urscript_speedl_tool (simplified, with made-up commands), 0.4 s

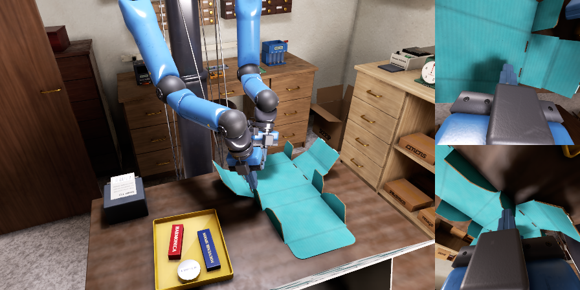R 80 586 693, 27 96 5, -92 24 31, 0. L 118 623 831, -12 92 -36, -93 -23 -28, 0. Base. Camera 1536, -3 54 84, 100 5 0

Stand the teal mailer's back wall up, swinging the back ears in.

right: speedl(in_tool([0.079, -0.074, 0.033, 0.03, -0.12, 1.08]), a=5)
right: rq_move(255)
left: speedl(in_tool([-0.023, 0.034, 0.087, -0.06, 0.05, -0.01]), a=5)
left: rq_move(255)
set_base([0.000, 0.000, 0.000])
